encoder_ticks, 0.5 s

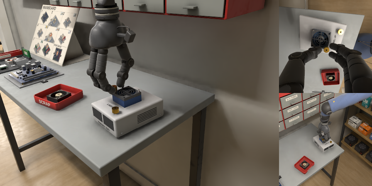R joints -28 130 11 115 -53 22 -22, 639 -529 876, 1 1 -100, -93 37 0, 22, tips 0 -23 177, 15 21 178, -15 22 178. Torso joints 537. Base. Camera 96 -845 1140, 83 36 -43, 38 -92 -5
1728,3531,2168,3352,1443,2297,1800,22,0,-23,177,15,21,178,-15,22,178,537,0,0,2048

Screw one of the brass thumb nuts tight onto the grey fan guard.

1741,3588,2104,3359,1528,2315,1171,22,0,-23,177,15,22,178,-15,21,178,537,0,0,2048
